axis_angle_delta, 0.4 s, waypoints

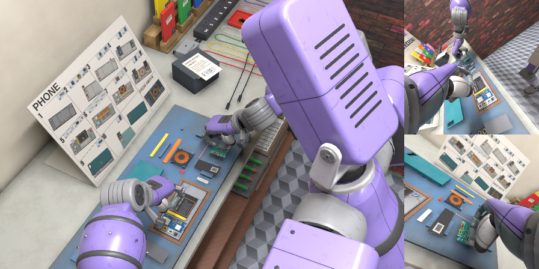R 415 -228 37, 3 0 -100, 100 -6 3, 0, tips 18 36 107, 20 54 108, 6 45 63, -10 42 56. L 412 67 123, 0 4 -100, 1 100 4, 0, tips 33 -78 94, 29 -109 121, 5 -40 64, -10 -38 59. Base. Camera 86 478 1057, 30 -55 -78, -88 -47 0

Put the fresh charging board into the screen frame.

right position: -0.1 9.6 0.0; rotation: 0.09 0.85 -0.52 1.9; thumb: 0.1 0.6 -0.3; index: 0.1 -0.5 -0.3; middle: 0.0 0.0 0.0; ring: 0.0 0.0 0.1
left position: 0.0 0.0 0.0; thumb: 0.0 -0.1 0.0; index: 0.0 0.0 0.0; middle: 0.0 0.0 0.0; ring: 0.0 0.0 0.0
base: 0.0 0.0 0.0
